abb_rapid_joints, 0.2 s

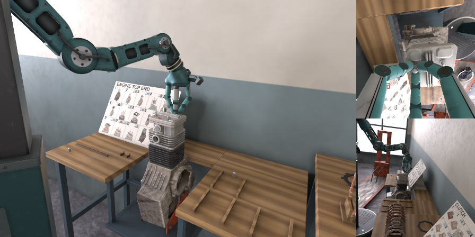R joints 81 33 72 -9 -67 -166, 146 -544 246, -1 0 -100, 8 100 0, 10, tips 0 -14 153, 11 6 153, -12 7 153. Torso joints 831. Base. Camera -575 -157 485, 83 -46 -32, -47 -88 4
MoveAbsJ [81.3,33.4,72.2,-9.4,-66.6,-166.3], vmax, fine, tool0;
g_MoveTo 10.5;
Set_thumb [0.0,-14.5,152.5];
Set_index [10.6,6.1,153.0];
Set_middle [-12.0,6.9,152.7];
Set_torso [831.2];
Set_base [0.0,0.0,0.0];

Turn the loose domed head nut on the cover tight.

MoveAbsJ [78.2,35.8,67.6,-25.0,-71.8,-140.9], vmax, fine, tool0;
g_MoveTo 0.0;
Set_thumb [0.0,-1.5,146.5];
Set_index [-3.4,-1.9,144.0];
Set_middle [2.0,-1.1,143.7];
Set_base [0.1,0.0,0.0];
